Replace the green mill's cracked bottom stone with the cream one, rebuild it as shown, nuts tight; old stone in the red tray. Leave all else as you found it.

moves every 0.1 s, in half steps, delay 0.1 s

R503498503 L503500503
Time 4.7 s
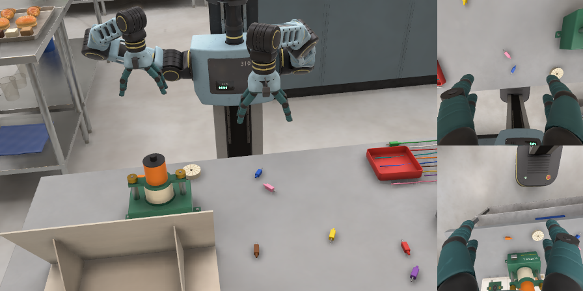C535 R430663567500600500600500498111t519434631i519566631m481566631r481434631e386644618 L520661515500600500400500502111t519566631i519434631m481434631r481566631e552634579

R503496503 L503496503
R503488503e502488499 L503488503e499492498
R501474502e502476499 L503476503e499476498
R501460502e500460500 L503462503e502462499
R503450503e502452499 L503450503e496456498
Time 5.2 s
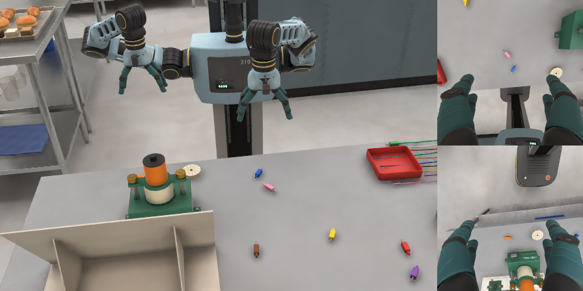C535 R430660567500600500600500498111t519434631i519566631m481566631r481434631e386642618 L520658515500600500400500502111t519566631i519434631m481434631r481566631e552632579

R503438503e503444497 L503438503e489456496
R503434503e503440497 L503436503e485454497
R501436502e503440497 L503438503e487454498
R501442502e502444499 L503442503e493452498
R501444502e502446499 L503446503e497450497
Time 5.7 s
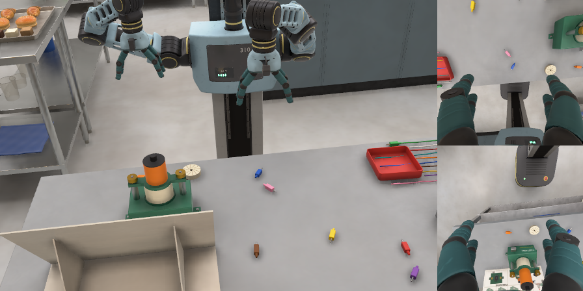C535 R430647567500600500600500498111t519434631i519566631m481566631r481434631e387630618 L520645515500600500400500502111t519566631i519434631m481434631r481566631e550622578

R504446502e500446497 L503446503e499448498
R504442502e502444499 L503444503e496450498
R503442503e502444499 L501442504e496450498
R503444503e502444499 L501444504e497448500
R501446502e500446500 L503448503e500446500
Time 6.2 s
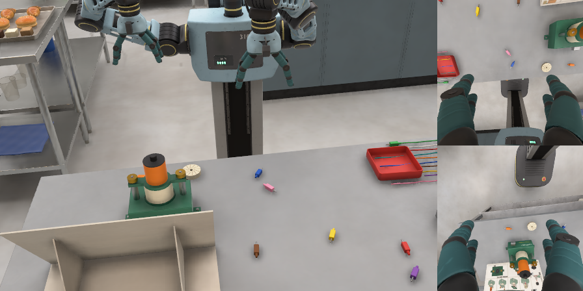C535 R430635567500600500600500498111t519434631i519566631m481566631r481434631e387618618 L520633515500600500400500502111t519566631i519434631m481434631r481566631e550610578

R501446502e502446499 L504446505e500446500
R501444502e502446499 L504446505e499450498
R503446503e502448499 L504446505e499452498
R503448503e502448499 L503448503e499452498
R503448503e500448497 L503448503e499450498
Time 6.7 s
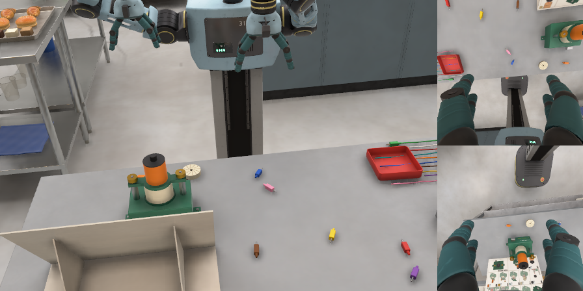C535 R430623567500600500600500498111t519434631i519566631m481566631r481434631e387606618 L520621515500600500400500502111t519566631i519434631m481434631r481566631e550598578

R503450503e499448498 L503452503e506444500
R503460503e497454500 L503462503e514442501
R503472503e497468500 L504474505e511460501
hold
hold
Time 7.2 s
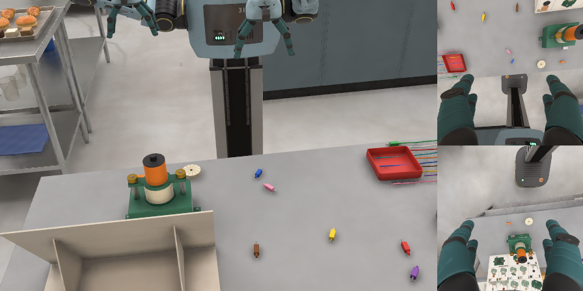C535 R430615567500600500600500498111t519434631i519566631m481566631r481434631e386596618 L520613515500600500400500502111t519566631i519434631m481434631r481566631e552586579

hold
R513504494500492500500 L516508510500490500500
R528514484498480501500 L531520518500480500500
R554530465498462501500 L561542532498460501500
R577542448498446501500 L586560545498444501500e633468536
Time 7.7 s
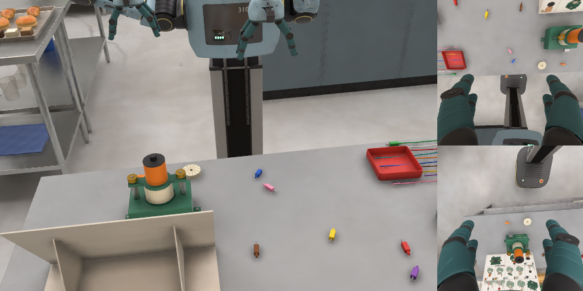C535 R433617564500600500600500509111t519434631i519566631m481566631r481434631e388594615 L524616517501600500400501491111t519566631i519434631m481434631r481566631e562581581

R590552436500434500500 L602572555500432503500e647486538
R595558430500428500500 L605576558501430502500e645510535
R597560428499424498500 L605578558501428502500e638528533
R597562428499424498500 L603580557503426500500e631544533
R595562430497424497500 L605580558503426500500e623558537
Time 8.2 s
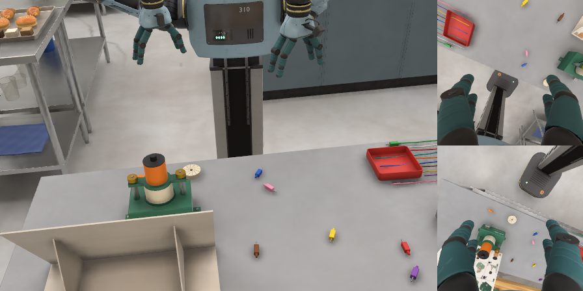C535 R451628550499600501585500553111t519434631i519566631m481566631r481434631e396590603 L545631527499600499416499446111t519566631i519434631m481434631r481566631e588580588

R595560430497424497500 L606580557502426499500e613566540
R597560428496424498500 L606580557502426499500e605576547
R597560428497424500500 L606580557502426499500e597580552
R595562427497426500500 L606580557503426500500e588588557
R592560429497426497500 L603578557503428500500e576592562
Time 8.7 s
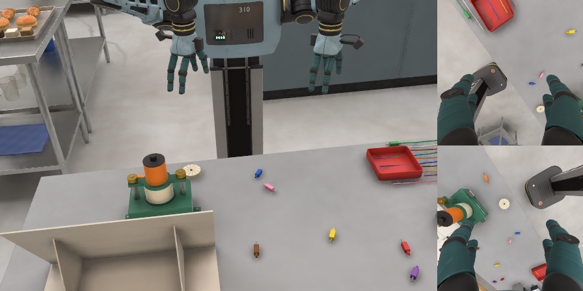C535 R474643533499600501538499593111t519434631i519566631m481566631r481434631e417593582 L570650539499600499462498407111t519566631i519434631m481434631r481566631e617599601

R582554439497436497500 L592570550503436497500e560586559
R566544451496448498500 L576558543503446497500
R542528469496466498500 L547536528503466497500
R520514483496482498500 L524518516503482497500
hold
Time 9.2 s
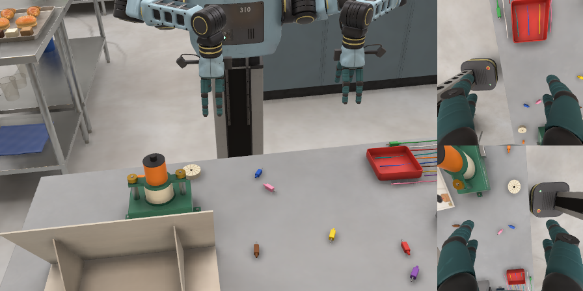C535 R487651523499600501504499600111t519434631i519566631m481566631r481434631e430599574 L585662547499600499497499400111t519566631i519434631m481434631r481566631e627612611

hold
hold
hold
hold
hold
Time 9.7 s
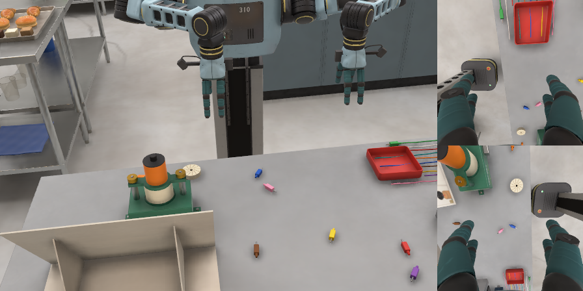C535 R488652522500600500502500600111t519434631i519566631m481566631r481434631e431599574 L585662547500600500498500400111t519566631i519434631m481434631r481566631e627613611

R495498504 L498498504
L497496505
R497498505
hold
hold
R497498503
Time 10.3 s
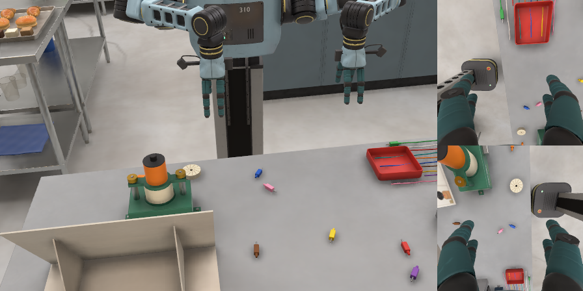C535 R487652522500600500502500600111t519434631i519566631m481566631r481434631e430599574 L585662547500600500498500400111t519566631i519434631m481434631r481566631e627613612

hold
R497498503500498500500 B502497501
B506490503
B513480505
B520469508
B525460510
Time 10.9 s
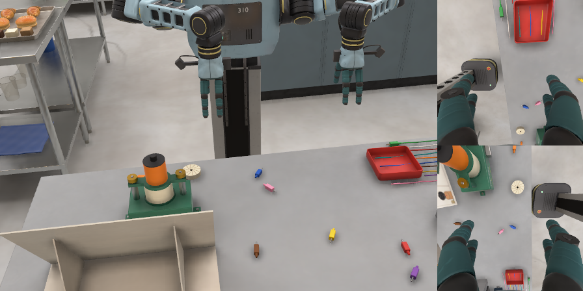C535 R485651520499600499500501600111t519434631i519566631m481566631r481434631e426599571 L583662546499600500499500400111t519566631i519434631m481434631r481566631e623612610

B529453512
B533448514
B535446515
B534447514
B532450513
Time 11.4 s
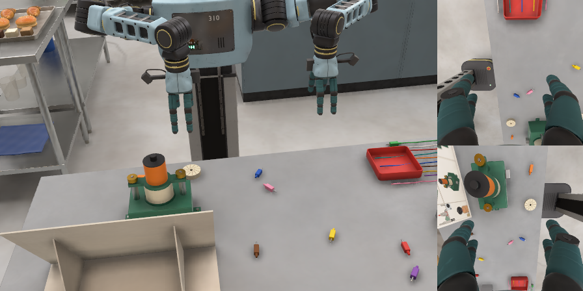C535 R464651503500600500496500600111t519434631i519566631m481566631r481434631e405599551 L561662533500600500503500400111t519566631i519434631m481434631r481566631e599612599

B529454512
B524461510
B518470508
B512481505
B506492502
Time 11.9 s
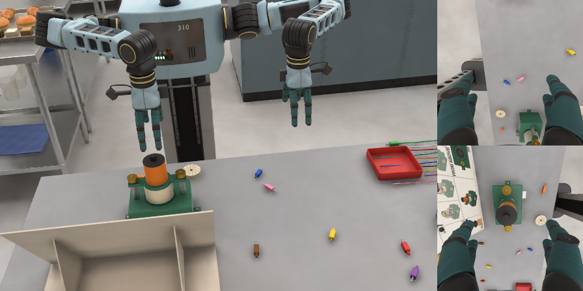C535 R446652486500600500492500600111t519434631i519566631m481566631r481434631e385599532 L541661521500600500508500400111t519566631i519434631m481434631r481566631e577613589

hold
hold
hold
hold
hold
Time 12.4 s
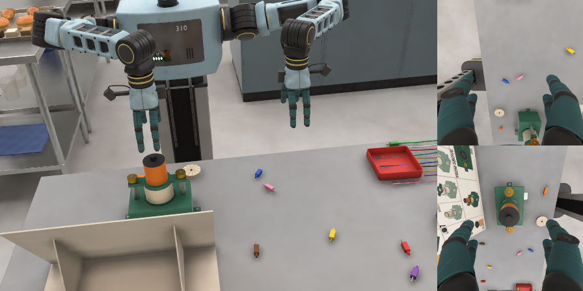C535 R447651486499600500491500600111t519434631i519566631m481566631r481434631e385599531 L542662521500600500508500400111t519566631i519434631m481434631r481566631e577613588

R494514500t500511500i500490500m500490500r500510500
R497528500t500512500i500488500m500488500r500512500
R497556500t500511500i500489500m500489500r500511500
R496576498t500511499i500490499m500490499r500510499
R494584500t500511500i500489500m500489500r500511500
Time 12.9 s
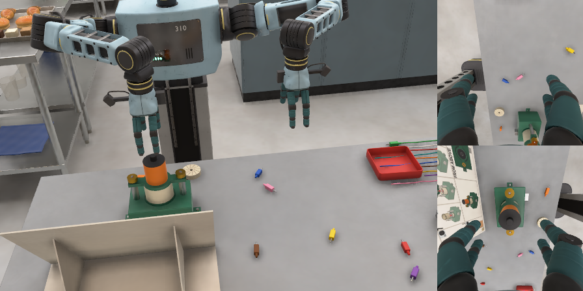C535 R447656485500600500491500600093t519446631i519555632m481555632r481445632e384601530 L542662520500600500508500400111t519566631i519434631m481434631r481566631e577613588

R496582501t500511500i500489500m500489500r500511500
R497576503t500505500i500490500m500490500r500510500
R498568501t500505500i500496500m500496500r500504500
R498552501i500496500m500496500r500504500
R497532503t500510499i500486499m500487499r500514499
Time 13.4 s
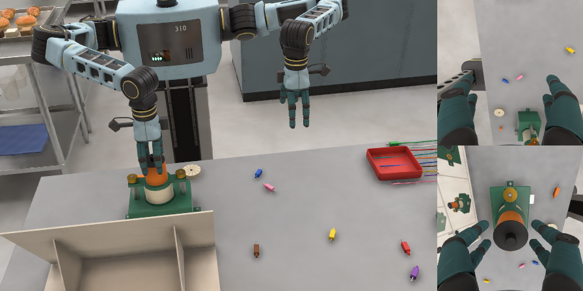C535 R446674485499600500491500600066t519459631i519541631m481541631r481459631e383608528 L542662520500600500508500400111t519566631i519434631m481434631r481566631e577613588

R497516503t500501500i500498500m500498500r500502500
Rt500498500
hold
R498498501502500499500
hold
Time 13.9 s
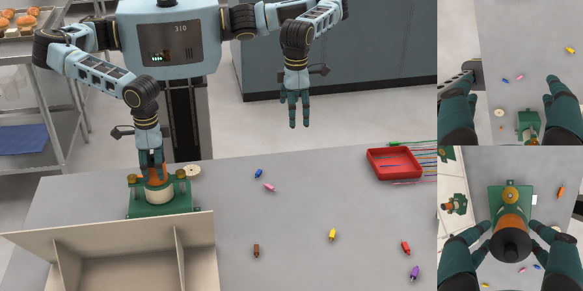C535 R446678485500600500491500600060t519461631i519538631m481538631r481462631e383610527 L542662520500600500508500400111t519566631i519434631m481434631r481566631e577613588

hold
R497500503t500506500i500494500m500494500r500506500
Rt500512500i500488500m500488500r500512500
Rt500512500i500488500m500488500r500512500
Rt500505500i500496500m500496500r500504500
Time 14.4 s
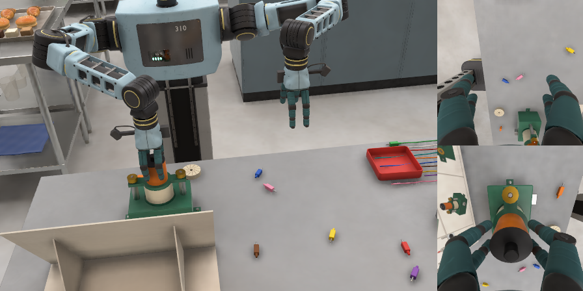C535 R446678485500600500491500600050t519467631i519534631m481534631r481466631e383610527 L542662520500600500508500400111t519566631i519434631m481434631r481566631e577613588

Rt500504499i500491498m500490498r500509498
Rt500514495i500476491m500473491r500526491
Rt500524491i500462483m500460482r500539483
Rt500524490i500462482m500459481r500539481
R498494501t500522491m500460482r500538482
R498482501
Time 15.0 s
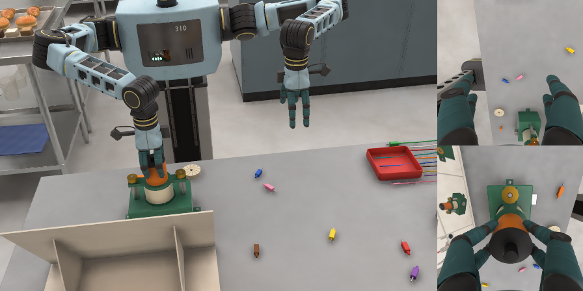C535 R446678485500600501491499600036t519475630i519527631m481529631r481472631e383610527 L542662520500600500508500400111t519566631i519434631m481434631r481566631e577613588

R497468503
R497448503t499521492
R493436501
R468430487500510500500
R438438474500522500500
